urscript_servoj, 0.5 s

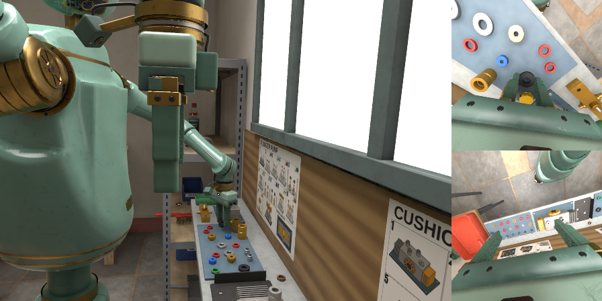R joints 17 137 -17 130 150 -77 40, 277 -402 414, 0 0 -100, 0 100 0, 110. L joints 61 57 -94 91 89 -70 91, 412 347 42, 1 -1 -100, -52 86 -1, 31. Torso joints 435. Base. Camera 300 -714 480, 11 98 -16, 99 -10 3
servoj([0.3007, 2.3829, -0.2973, 2.2691, 2.6172, -1.3356, 0.6897]) # right
rq_move(0) # right
servoj([1.0674, 0.9899, -1.6420, 1.5876, 1.5521, -1.2156, 1.5823]) # left
rq_move(183) # left
set_torso([0.435])
set_base([0.000, 0.000, 0.0000])

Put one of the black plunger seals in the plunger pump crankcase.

servoj([1.2185, 1.2287, -1.5730, 1.7224, 1.7815, -1.4193, 1.7259]) # left
rq_move(186) # left
set_base([0.000, 0.000, 0.0001])
